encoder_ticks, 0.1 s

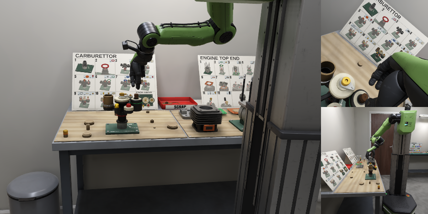R joints -28 43 126 -94 96, 289 -403 185, 0 -1 -100, 29 -96 1, 26, tips 15 26 125, 24 67 126, 6 67 125, -10 40 66. Torso joints 858. Base. Camera 220 719 414, -2 -96 -27, -100 1 4
1725,2542,3480,981,3135,26,15,26,125,24,67,126,6,67,125,-10,40,66,858,0,0,2048

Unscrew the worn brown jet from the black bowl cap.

1747,2523,3468,947,3154,25,15,27,125,24,66,126,6,67,126,-10,40,66,858,0,0,2048
